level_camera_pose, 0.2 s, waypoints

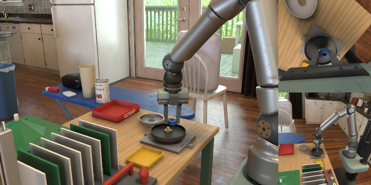R 116 451 1015, 0 100 0, 100 0 3, 34. Base. Camera 533, -1 32 95, 100 2 0
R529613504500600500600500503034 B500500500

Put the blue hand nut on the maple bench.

R536613509500600500595500469000
